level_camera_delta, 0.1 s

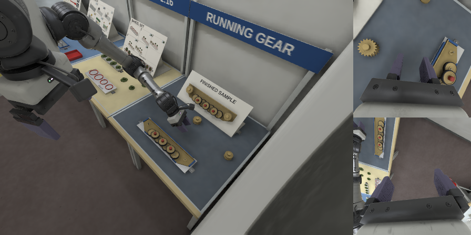R -205 262 230, 6 100 3, -26 5 -97, 94. L 83 712 548, 61 75 -26, -39 0 -92, 40. Base. Camera 799, 4 76 65, 100 -5 0

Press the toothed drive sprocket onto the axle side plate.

R500500500 L533501540501487501505 B500500500
